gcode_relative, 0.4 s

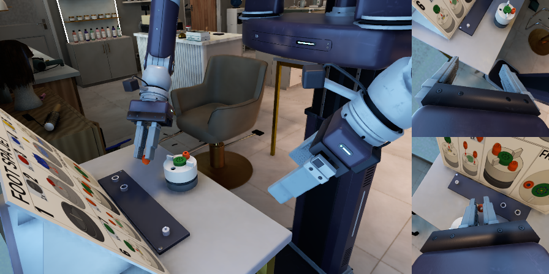R 508 -42 965, 45 47 -76, 73 -68 1, 17. L 362 258 1033, 30 -55 -78, -87 -49 1, 94. Base. Camera 638 500 1281, -42 -78 -46, -87 50 -5

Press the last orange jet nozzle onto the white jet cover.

T1 G91 G1 X-33.4 Y15.9 Z-6.3 A0.1 B0.0 C-1.6 S8.0
T2 G91 G1 X0.3 Y0.1 Z-0.1
